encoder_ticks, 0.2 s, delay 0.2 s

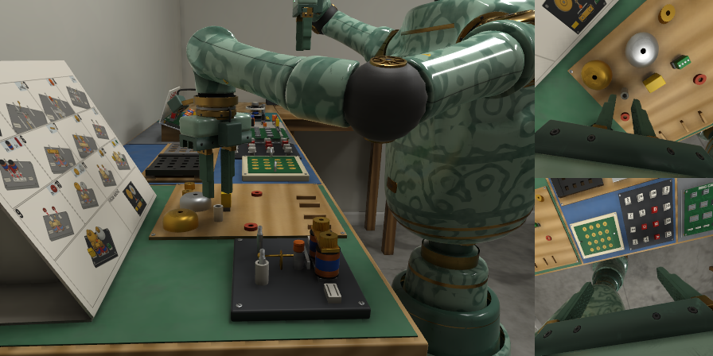R joints 131 58 -79 122 -110 145 -164, 332 -245 302, 0 0 -100, 0 -100 0, 110. L joints 84 39 -71 94 -145 124 -41, 529 213 59, 0 0 -100, -76 -65 0, 28. Torso joints 293. Base. Camera 488 893 266, -6 -96 -27, -100 6 1
3542,2704,1153,3441,796,3693,186,110,3000,2495,1242,3115,400,3461,1576,28,293,0,0,2048

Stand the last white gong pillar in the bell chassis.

3542,2704,1153,3441,796,3692,186,110,2993,2493,1245,3115,399,3454,1580,28,293,0,0,2048
